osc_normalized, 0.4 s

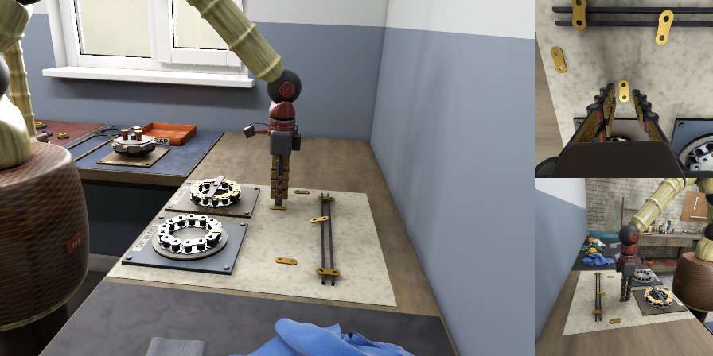R 652 211 839, 0 1 -100, 8 -100 -1, 30. Base. Camera 749 -735 1261, -13 92 -37, 99 15 4

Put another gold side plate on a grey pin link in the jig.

[-0.001, -0.005, -0.075, 0.000, 0.000, 0.000, 0.55, 0.000, 0.000, 0.000]
